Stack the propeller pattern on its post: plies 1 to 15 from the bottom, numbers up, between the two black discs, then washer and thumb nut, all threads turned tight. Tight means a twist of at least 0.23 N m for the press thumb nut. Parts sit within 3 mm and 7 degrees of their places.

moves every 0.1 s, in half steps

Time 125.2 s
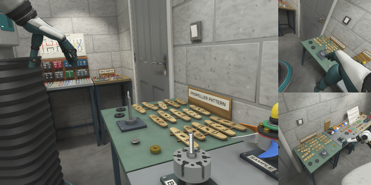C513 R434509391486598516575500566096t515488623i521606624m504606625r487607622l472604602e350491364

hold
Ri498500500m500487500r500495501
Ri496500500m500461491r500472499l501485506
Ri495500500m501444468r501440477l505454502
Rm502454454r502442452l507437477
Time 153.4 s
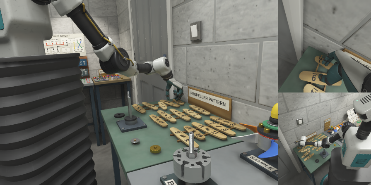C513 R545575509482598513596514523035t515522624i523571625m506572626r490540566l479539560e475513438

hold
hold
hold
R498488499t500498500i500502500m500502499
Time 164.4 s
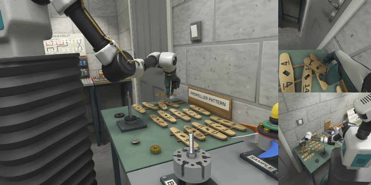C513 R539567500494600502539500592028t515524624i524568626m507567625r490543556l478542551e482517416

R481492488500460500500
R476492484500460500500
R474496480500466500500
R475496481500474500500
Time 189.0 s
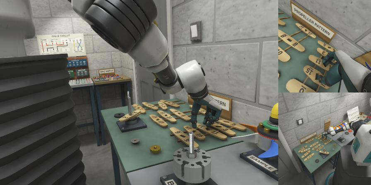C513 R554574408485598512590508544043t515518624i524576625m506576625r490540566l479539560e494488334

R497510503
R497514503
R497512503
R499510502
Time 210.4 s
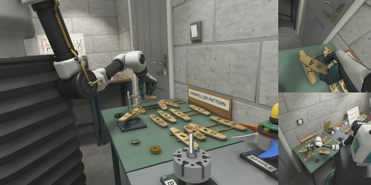C513 R505561479494600504554500584030t515525624i524570626m506569625r491541558l479541553e450527393

R480452459499456502500r499501498l500501498
R481454462500456500500
R482456464500458500500
R484458465500458500500
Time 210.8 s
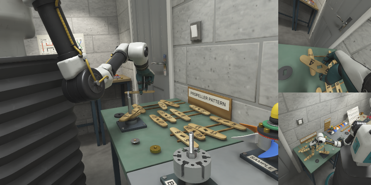C513 R502553473494600503531499595030t515525624i524570626m506569625r490542556l478541551e458527383

R485462468499456502500r500501499
R485464468499456502500
R486466470499456502500
R486470470499458502500
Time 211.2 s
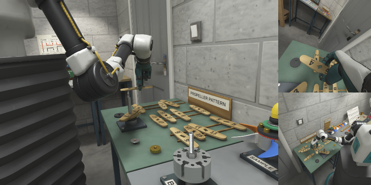C513 R499546465493600500498500600030t515525624i524570626m506569625r490542556l478542551e470523375

R487472473499458502500
R487474475500458500500
R488478476500456500500
R488480476500458500500
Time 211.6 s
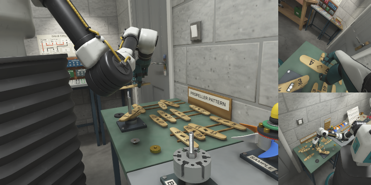C513 R497542461494600498473500596030t515525624i524570626m506569625r490542556l478542551e480517369

R488480476499458502500
R488484476499458502500
R488486476500456500500
R487490475500456500500
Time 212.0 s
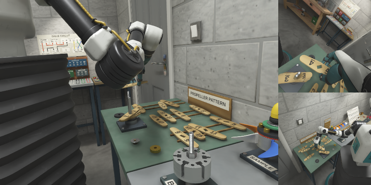C513 R495539455495600496443500582030t515525624i524570626m506569625r490542556l478542551e488512367

R485490474500456500500
R485492474499458502500
R485496474500458500500
R484498472500458500500
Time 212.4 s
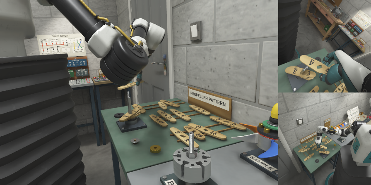C513 R493539450496600495422500563030t515525624i524570626m506569625r490542556l478542551e491509367

R481502468500456500500
R480504466500456500500
R481508468499462502500
R481508473497468501500
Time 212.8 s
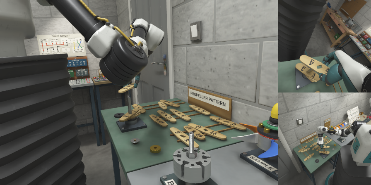C513 R489540443497600494408500539030t515525624i524570626m506569625r490542556l478542551e491510367

R486506481498478499500
hold
R496500498500496500500
hold
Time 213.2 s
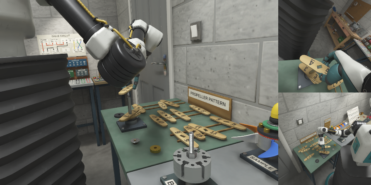C513 R488541441498600493405500532030t515525624i524570626m506569625r490542556l478542551e489511367

hold
hold
R499502502498502504500
R499508502497502507500
R499512502
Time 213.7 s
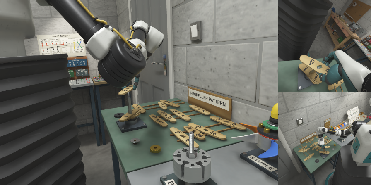C513 R488542441495600492406498533030t515525624i524570626m506569625r490542556l478542551e489511368

R499514502
R497522501
R497532501
R497530501
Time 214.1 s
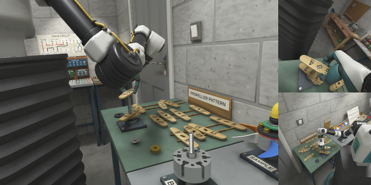C513 R488547441494600492406497533030t515525624i524570626m506569625r490542556l478542551e486513369

R498522499
R498518499
R497520501
R497530501
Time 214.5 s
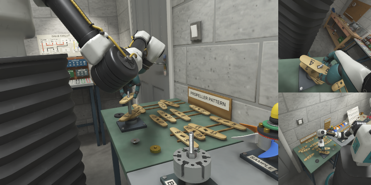C513 R488551441494599492406497533030t514524624i524570626m506569625r490542556l478542551e484515369

R497538501
R497548501
R497552501
R498552499t503518495i498489497m500491497r500501500
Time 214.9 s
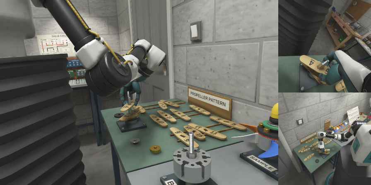C513 R488559442494599492406497533030t514524624i524570626m506569625r490542556l478542551e479518371

R498544499
R498530499
R497514501t502514497i499492498m500494498
Rt501505499i500497499m500498499
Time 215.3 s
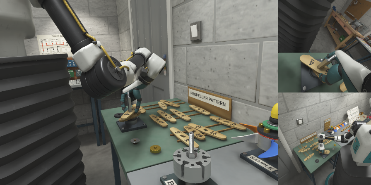C513 R488567441494599492406497533030t515524624i523569625m506569625r490543556l478542551e476520373

Rt500499500i500501500m500501500
Rt500497500i500503500m500503500
Rt500496500i500505500m500505500
Rt500495500i500506500m500506500r500498503l500500503
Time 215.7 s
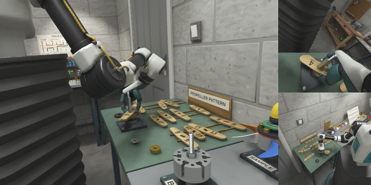C513 R488567441495600492406498533037t515521624i523573625m506572625r490543556l478542551e476520373

Ri500504500r500496505l500499503
Rt500498500i500501500r500499505l501498506
R500490500500502500500r500499503l500499503
R502480501500508500500r500500502
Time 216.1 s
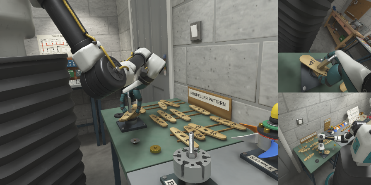C513 R488567441494600492406497533044t515517624i523576625m506576625r490541561l479540555e476520373

R506472502498518499500t501504500i500499500m500499500r500500505l500499503
R509468504498530499500t501510499i500496499m500496499r500500503l501499502
R514470504498538499500t501504500i500498500m500498500r500500503l501499503
R518474503500542500500t501509498i500494499m500495499r500500499l501500499
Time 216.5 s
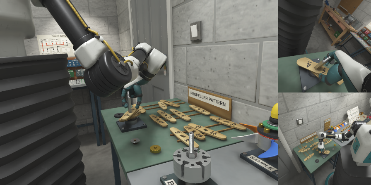C513 R490562442493599492413498549035t516524624i523573625m506574624r490540565l479539558e481517367

R522482500499544502500t499495501i500501501m500501501r500500501l500500501
R527484498499544502500
R529488497497544501500m500502501
R532490496498544499500i500501500
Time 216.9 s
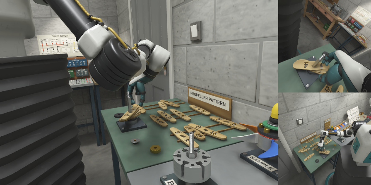C513 R495559442490599493431498572039t515520625i523574626m506574625r490540566l479539559e487510357

R535494493500544500500
R538496492500542500500
R541498489499542502500
R544498488500544500500
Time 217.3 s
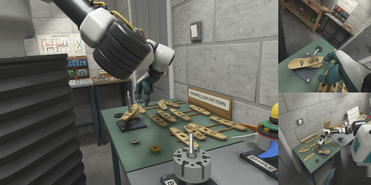C513 R503558440488599496454498589040t515519625i524574626m506574625r490540566l478539559e492502349

R548500488500544500500
R549502486500544500500
R554504484497544501500
R557506483497544501500
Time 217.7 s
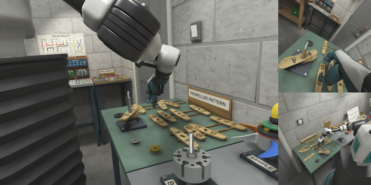C513 R513559437487599499483499598040t515519625i524574626m506574625r490540566l478539559e497493342

R562506482500542500500
R564508481500542500500
R567510480500544500500
R569512479499544502500
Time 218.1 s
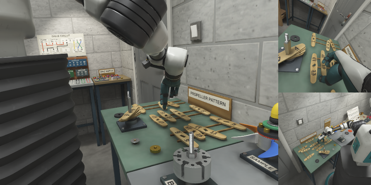C513 R526561434486599503512499599040t515519625i524574626m506574625r490540566l478539559e499487339

R572514478500544500500
R576514480500544500500
R580516479500544500500
R582516480500542500500
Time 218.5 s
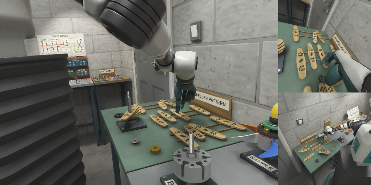C513 R541564430486599507540499592040t515519625i524574626m506574625r490540566l478539559e499488340

R585518479499544502500
R586520480499544502500
R588522481500544500500
R589522483498544499500
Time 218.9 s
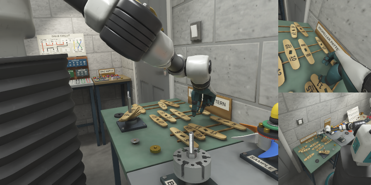C513 R558569425487599511565500576040t515519625i524574626m506574625r490540566l478539559e497495345

R585520483498542499500
R582520486500542500500
R567518489501540498500
R546514493500534500500
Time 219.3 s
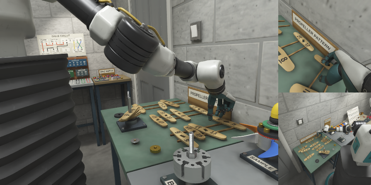C513 R573573423490598514582500558040t515519625i524574626m506574625r490540566l478539559e496501356

R525506497500522500500
R512500498
R502498501499504497500
hold
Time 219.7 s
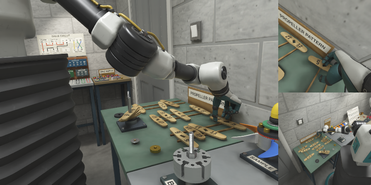C513 R578574422492598515589500546040t515519625i524574626m506574625r490540566l478539559e496503360

hold
hold
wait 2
R497502501500498500500
R497510501
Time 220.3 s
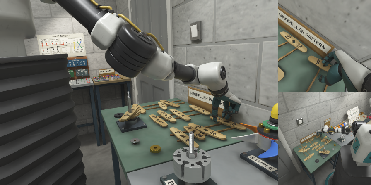C513 R578575422492599515589500546040t515519625i524574626m506574625r490540566l478539559e496504360

R497514501
R497512501
R497506501
R496504498
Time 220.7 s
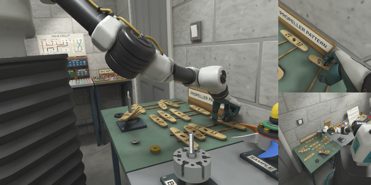C513 R578577422492599515588500547040t515519625i523574626m506574625r490540566l478539559e495505363

R491504496
R483504493
R479502489
R477502488
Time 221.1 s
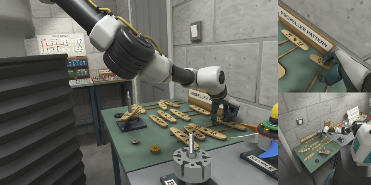C513 R577577422493599515588499547042t515519625i524576626m506575626r490540566l478539559e494505360

R477502488i500498500
R479502489
R479502489i500497499
R479502489
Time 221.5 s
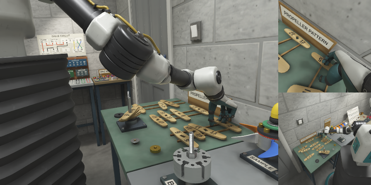C513 R573578420493599516588499547041t515519625i524576626m506575626r490540566l478539559e493504355

Ri500497499m500499499
R491498496i500497500
R494490498
R498484499497500501500t500499499i499499500m500501500
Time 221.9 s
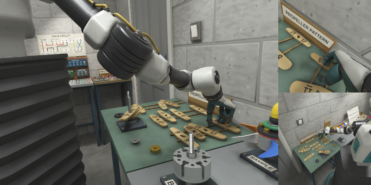C513 R572577419492599515588500547040t515519625i524573625m506574625r490540566l478539559e493503353

R517484496491500496500i499501500
R535490493484500491500t500499500i500503501
R542494492479500489500i500502500
R540496493479500489500
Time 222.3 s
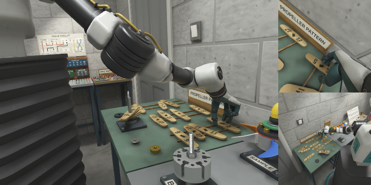C513 R577576417497600507588500547042t514518624i524575626m506575625r490540566l478539559e494504357

R526496496485500494500
R512496498493500497500i500501500
hold
hold
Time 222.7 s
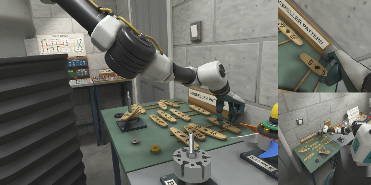C513 R581576416500600500588501547043t514518625i523576625m506575625r490540566l478539559e495505362

hold
hold
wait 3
R495498502501512498500m500501501
R492502503501524498500
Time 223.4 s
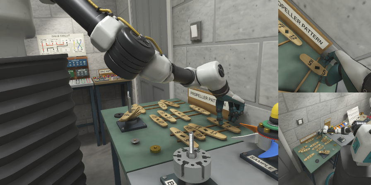C513 R581576416500600500590500543043t514518625i523576625m506576625r490540566l478539559e495505362

R492504503500522500500
R495504502
R497508501
R497510501
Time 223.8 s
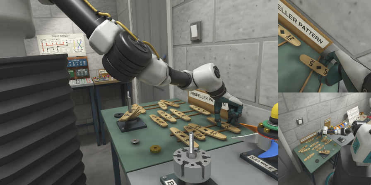C513 R580578417500600500593500536043t515518625i523576625m506576626r490540566l478539559e493507364

R498508499
R497504501t500506500i500496501m500494500
R498502499
R497500501t500506500i500495500m500494500
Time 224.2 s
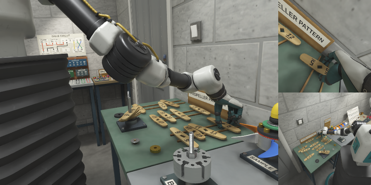C513 R581580417500600500593500536034t515522625i523572626m506571626r490540566l478539559e492508365

Rt500505500i500493500m500494500
R497498501t501500500i500493500m500499500
Rt501507498i500496499m500497498
Rt502515496i499494498m500494497r500500497l501501498
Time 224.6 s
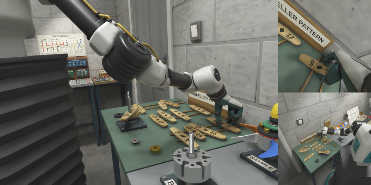C513 R581580417500600500593500536032t515522625i524570626m506569625r490540566l479539559e493508366

Rt502522494i499492497m499491497
Rt502520495i499491497r500500497l501500497
R495494502i499490497r500500497l500500498
R482482506m500491497r500500497l500500498
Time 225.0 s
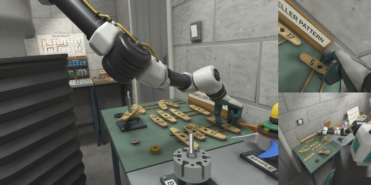C513 R580580417500600500593500536030t515524624i524570625m506569625r490540562l479540556e492508365

R464466513t501519495i499490498r500500497l500500498
R439450522500504500500
R420442531500508500500r500501497l500501498
R409438536500512500500
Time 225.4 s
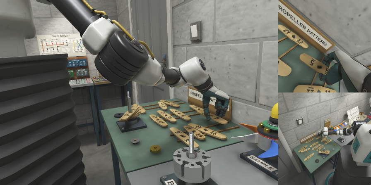C513 R568571421500600500594500533030t515524624i524570625m506569625r490541559l479540554e490507356

R407436537500516500500r500501498l500501498
R407438537500522500500
R406440539499526502500r499501498l500501498
R406442539499522502500
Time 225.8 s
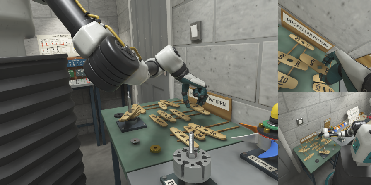C513 R550559428501600500598499519030t515524624i524570625m506569625r490542557l478541552e485510353

R408444539501516503500
R421454534
R439464527500506500500
R465480516
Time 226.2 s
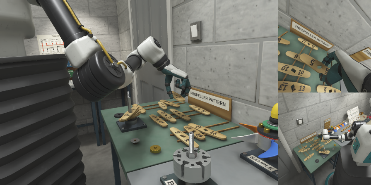C513 R537551433501600501599499512030t515524624i524570625m506569625r490542556l478542551e476517358

R486490507
hold
R500498500499500502500
R497498501
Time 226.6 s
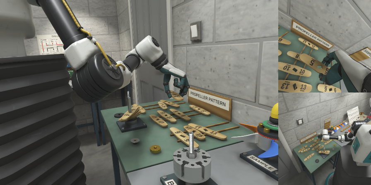C513 R536551434500600501599500512030t515524624i524570625m506569625r490542556l478542551e475518360

hold
B499503498
B497512494
B493525487
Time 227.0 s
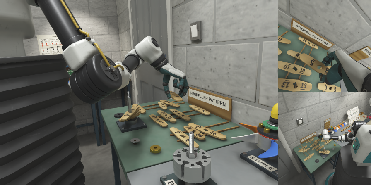C513 R534552433499600500599501511030t515524624i524570625m506569625r490542556l478542551e473519360

B490538481
B488547477
B488551475
B488550475
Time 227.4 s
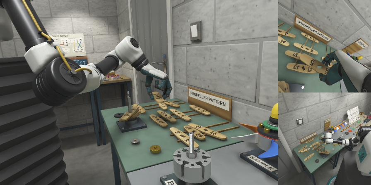C513 R515550428500600500600500504030t515524624i524570625m506569625r490542556l478542551e452519359

B489545477
B491537481
B494525487
hold
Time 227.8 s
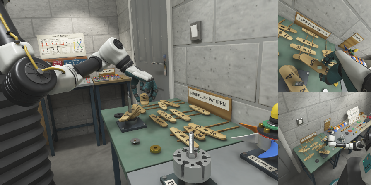C513 R503550425500600500600500499030t515524624i524570625m506569625r490542556l478542551e435518359

hold
hold
hold
hold
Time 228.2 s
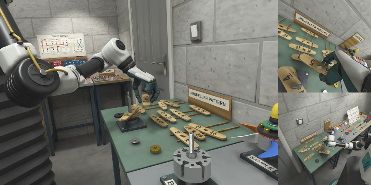C513 R505551424500600500600500500030t515524624i524570625m506569625r490542556l478542551e435518359

hold
hold
hold
hold
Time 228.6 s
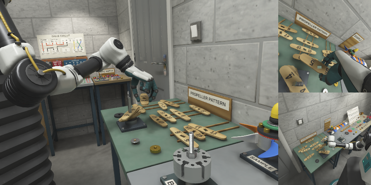C513 R504551425500600500600500500030t515524624i524570625m506569625r490542556l478542551e434519359

hold
hold
R486476514500504500500
R472454525498510499500
